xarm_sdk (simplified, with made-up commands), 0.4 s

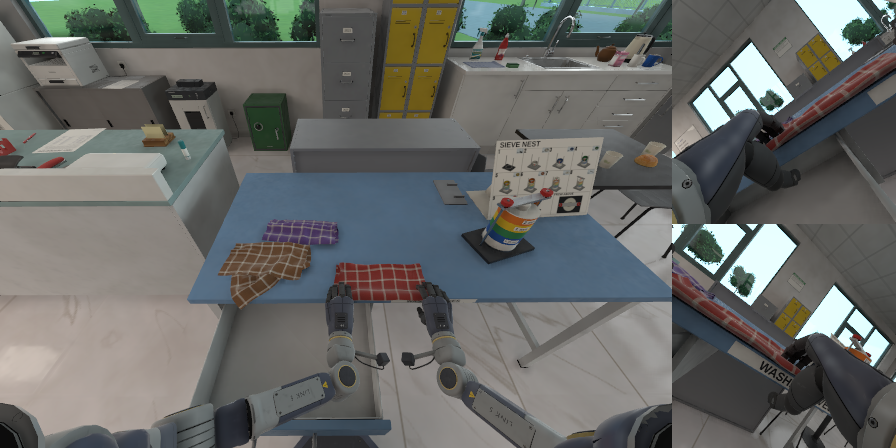R 492 -259 788, 74 0 -67, 67 0 74, 54, tips 15 14 124, 21 83 126, 4 84 126, -12 80 122, -28 81 109. L 493 -27 787, 74 0 -67, -67 0 -74, 56, tips 15 -12 125, 21 -83 125, 4 -84 125, -12 -79 122, -26 -83 111. Base. Head 0 44. Camera 114 -1 1478, 72 0 -70, 0 -100 0
right.set_servo_cartesian([492.5, -259.1, 787.5, 132.0, 0.0, 89.8])
right.set_gripper_position(478)
right.move_thumb(15.4, 14.2, 124.3)
right.move_index(20.9, 82.7, 125.6)
right.move_middle(4.0, 83.7, 125.6)
right.move_ring(-12.3, 80.1, 121.5)
right.move_little(-27.5, 81.2, 109.4)
left.set_servo_cartesian([492.6, -27.1, 787.0, -132.1, 0.2, -90.1])
left.set_gripper_position(499)
left.move_thumb(15.1, -12.4, 124.6)
left.move_index(20.6, -83.4, 125.3)
left.move_middle(3.8, -84.2, 125.5)
left.move_ring(-12.1, -79.3, 121.8)
left.move_little(-26.4, -82.9, 110.8)
base.move(0.0, 0.0, 0.0)
head.move(0.0, 44.1)

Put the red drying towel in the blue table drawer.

right.set_servo_cartesian([489.2, -259.2, 791.2, 132.1, 0.0, 89.8])
right.set_gripper_position(363)
right.move_thumb(15.4, 19.2, 124.4)
right.move_index(20.9, 75.0, 125.6)
right.move_middle(4.1, 75.0, 125.7)
right.move_ring(-12.2, 72.0, 121.6)
right.move_little(-27.6, 74.6, 109.4)
left.set_servo_cartesian([488.2, -27.3, 791.9, -132.2, 0.2, -90.1])
left.set_gripper_position(375)
left.move_thumb(15.1, -18.7, 124.6)
left.move_index(20.6, -75.5, 125.3)
left.move_middle(3.8, -74.6, 125.6)
left.move_ring(-12.1, -71.6, 121.8)
left.move_little(-27.4, -90.7, 108.9)
